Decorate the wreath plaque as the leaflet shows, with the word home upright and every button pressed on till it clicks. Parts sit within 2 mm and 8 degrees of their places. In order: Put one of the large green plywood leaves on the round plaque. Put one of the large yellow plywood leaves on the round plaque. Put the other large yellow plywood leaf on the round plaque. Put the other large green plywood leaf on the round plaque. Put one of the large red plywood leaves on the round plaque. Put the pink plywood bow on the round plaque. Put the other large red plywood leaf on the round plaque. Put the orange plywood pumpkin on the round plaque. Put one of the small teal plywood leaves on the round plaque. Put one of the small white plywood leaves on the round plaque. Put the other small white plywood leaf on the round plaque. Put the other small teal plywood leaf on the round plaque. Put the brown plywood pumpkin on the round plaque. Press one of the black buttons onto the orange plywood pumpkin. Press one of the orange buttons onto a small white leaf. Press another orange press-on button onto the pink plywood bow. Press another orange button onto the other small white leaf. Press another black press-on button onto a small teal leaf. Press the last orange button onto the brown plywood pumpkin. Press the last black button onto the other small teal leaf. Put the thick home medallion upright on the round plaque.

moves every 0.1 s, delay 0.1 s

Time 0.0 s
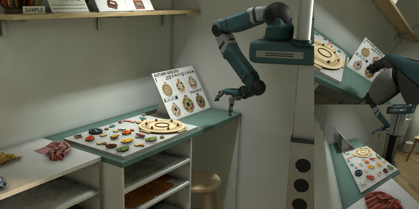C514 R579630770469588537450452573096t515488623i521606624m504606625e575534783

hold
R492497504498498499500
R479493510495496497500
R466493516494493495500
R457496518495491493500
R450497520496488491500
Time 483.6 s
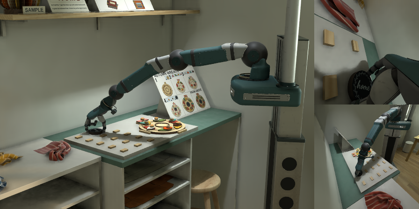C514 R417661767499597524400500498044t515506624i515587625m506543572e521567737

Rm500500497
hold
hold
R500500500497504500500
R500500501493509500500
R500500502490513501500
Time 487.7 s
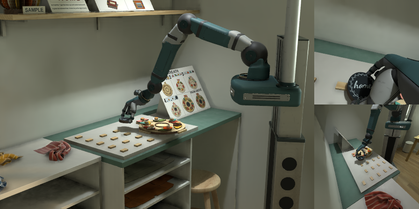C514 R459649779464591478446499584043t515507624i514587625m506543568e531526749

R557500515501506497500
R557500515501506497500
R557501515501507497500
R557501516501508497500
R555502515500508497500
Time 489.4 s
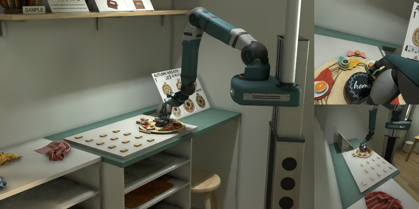C514 R503654792467593486463500593044t514507624i516587625m506543568e545519764

R500504499t501505501i499496501
R500504499500501501500
R500503500
hold
R500501501
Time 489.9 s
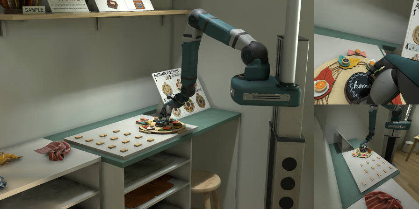C514 R503656792465593487464500593044t515507625i515588626m506543568e545521765

R500502501
hold
R500501500
hold
hold
hold
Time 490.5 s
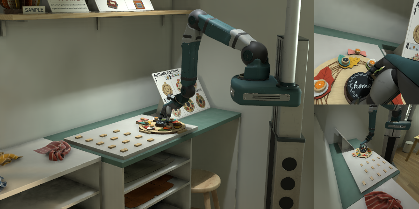C514 R503657792465593487464500593044t515507625i515588626m506543568e544522765

Rt500502500i500497500
Rt499500500i500499500
Rt500498500i500502500
Rt500496500i500505500
Rt500496500
Rt500496500i500503500m500500501
Rt500497500i500502500m500500503
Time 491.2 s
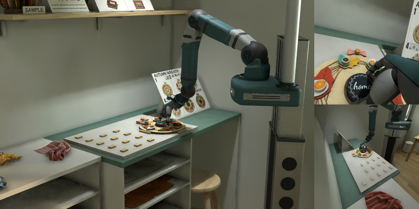C514 R503657792465593487464500593050t515503625i515592626m506543568e544522765

Rt500497500m500500505
hold
Rm500500503
Ri500501500
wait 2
R502495501498501499500t500495500i500504500
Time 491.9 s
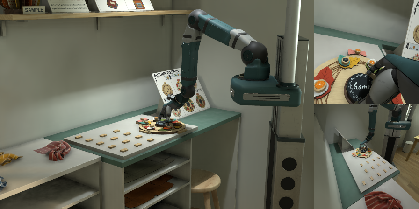C514 R503657792465593487464500593055t515499625i515595626m506543574e544522765

R506488503496502497500
R511477506494503493500
R516469507491503491500
R519462507489504489500
R520459508488504489500
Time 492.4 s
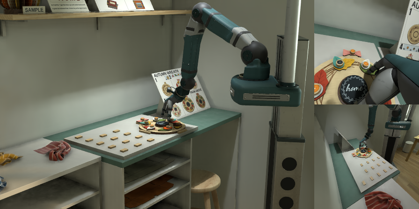C514 R506650794471594482467508594062t515494625i515599626m506543574e550512763

R520457507488504489500
R519456507487504489500
R518455506487504489500
R517458506488504490500
R513467504491503492500
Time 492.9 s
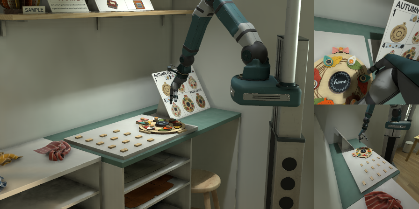C514 R518627797488592462480535591062t515494625i515599626m506543574e564494756

R508478503494501495500
R504490501497500497500
R502497500
hold
hold
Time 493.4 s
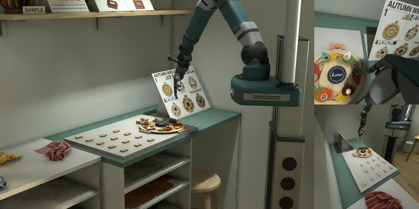C514 R522616798494589454485545588062t515494625i515599626m506543574e569489753

hold
hold
hold
hold
hold
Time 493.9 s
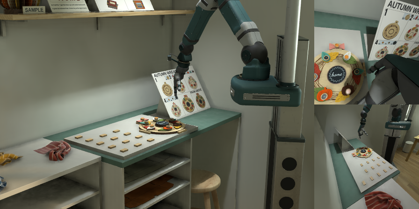C514 R522616798494589454485545588062t515494625i515599626m506543574e569489753

hold
hold
hold
hold
hold
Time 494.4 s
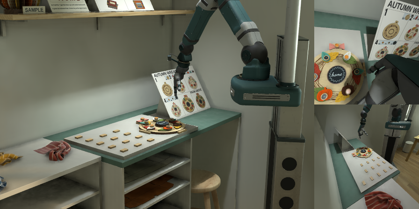C514 R522616798494589454485545588062t515494625i515599626m506543574e569489753

done
